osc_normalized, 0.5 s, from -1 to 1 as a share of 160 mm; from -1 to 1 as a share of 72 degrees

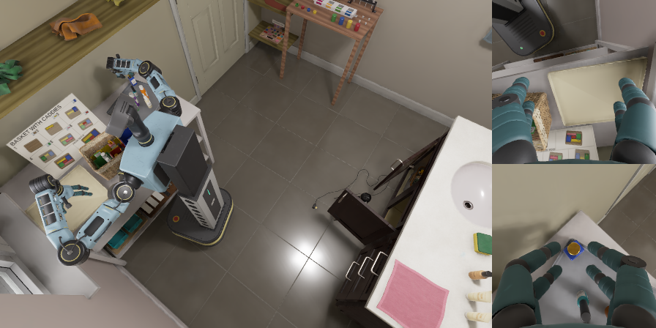R 634 -557 905, 25 -46 -85, -88 -48 0, 34, tips 19 -25 131, 19 25 131, -19 25 131, -19 -25 131. L 346 314 1022, 4 -3 -100, 50 87 0, 112, tips 19 66 131, 19 -66 131, -19 -66 131, -19 66 131. Base. Camera -587 424 2210, 17 -41 -90, -94 -33 -3

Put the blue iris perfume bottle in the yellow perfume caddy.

[0.001, -0.005, -0.248, 0.000, 0.000, 0.000, 0.76, 0.000, 0.082, 0.000, 0.000, -0.076, 0.000, 0.000, -0.069, 0.000, 0.000, 0.076, 0.000, 0.000, 0.000, 0.000, 0.000, 0.000, 0.000, -1.00, 0.000, 0.000, 0.000, 0.000, 0.000, 0.000, 0.000, 0.000, 0.000, 0.000, 0.000, 0.000, 0.000, 0.000, 0.000]
